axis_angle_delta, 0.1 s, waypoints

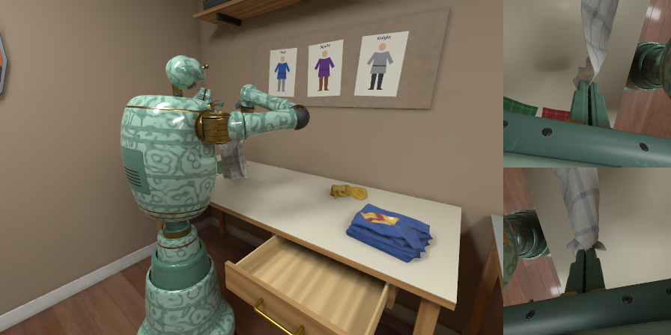R 377 -75 1122, 7 25 -97, 100 -3 6, 1. L 379 131 1125, 7 -33 -94, -100 -2 -6, 2. Base. Camera -503 -886 1320, 72 63 -29, 65 -76 -1

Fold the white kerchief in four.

right position: -3.4 -0.1 -2.6; rotation: 0.37 -0.77 -0.52 0.8; gripper: 0.0
left position: -3.0 0.3 -2.6; rotation: 0.75 0.65 -0.15 4.9; gripper: 0.0
base: 0.0 0.0 0.0
